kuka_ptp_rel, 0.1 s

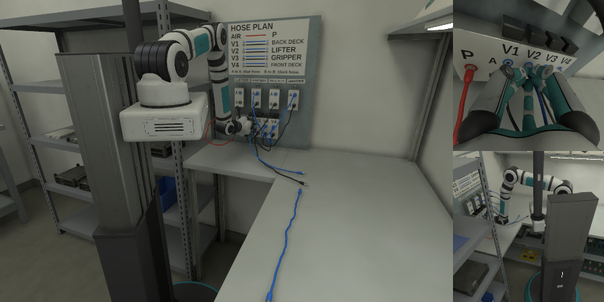R joints -69 71 98 21 -68 118, 388 619 142, 65 74 -20, 56 -64 -52, 10, tips 0 -13 147, 12 -4 147, 8 10 146, -7 11 146, -13 -4 146. Torso joints 895. Base. Camera 224 -713 530, 1 93 -37, 100 -2 -2

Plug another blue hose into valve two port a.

GRIP(8.8)
